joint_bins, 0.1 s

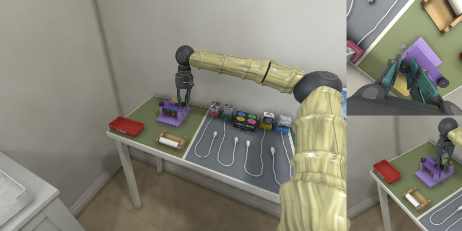R joints 115 59 75 98 103 95 -121, 741 -382 112, 0 0 -100, 36 93 0, 23. Torso joints 449. Base. Head -25 34. Camera 130 -39 496, 75 -35 -56, -42 -91 0

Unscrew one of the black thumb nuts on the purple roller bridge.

126 128 131 128 127 130 88 1 127 128 128 128 128 128
